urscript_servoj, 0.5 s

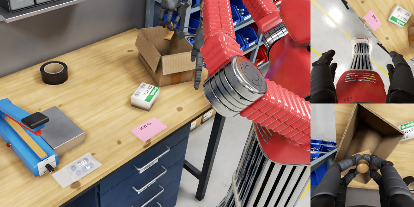R joints 142 78 -125 100 -79 101 147, 425 -500 227, 0 0 -100, 59 81 0, 1, tips 18 -9 146, 18 8 147, -18 8 146, -18 -8 147. L joints 124 17 -83 106 -58 97 2, 347 -5 331, 0 0 -100, 0 -100 0, 126, tips 18 74 147, 18 -74 147, -18 -74 147, -18 74 147. Torso joints 429. Camera 520 894 928, -4 -77 -63, -100 -1 7
servoj([2.4812, 1.3616, -2.1895, 1.7528, -1.3734, 1.7558, 2.5628]) # right
rq_move(253) # right
set_thumb([0.018, -0.009, 0.146]) # right
set_index([0.018, 0.008, 0.147]) # right
set_middle([-0.018, 0.008, 0.146]) # right
set_ring([-0.018, -0.008, 0.147]) # right
servoj([2.1586, 0.3001, -1.4447, 1.8479, -1.0046, 1.6859, 0.0431]) # left
rq_move(0) # left
set_thumb([0.018, 0.074, 0.147]) # left
set_index([0.018, -0.074, 0.147]) # left
set_middle([-0.018, -0.074, 0.147]) # left
set_ring([-0.018, 0.074, 0.147]) # left
set_torso([0.429])

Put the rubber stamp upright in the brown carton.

servoj([2.3986, 1.3958, -2.2077, 1.7927, -1.4255, 1.6632, 2.5689]) # right
rq_move(255) # right
set_thumb([0.018, -0.007, 0.146]) # right
set_index([0.018, 0.006, 0.146]) # right
set_middle([-0.018, 0.006, 0.145]) # right
set_ring([-0.018, -0.006, 0.145]) # right
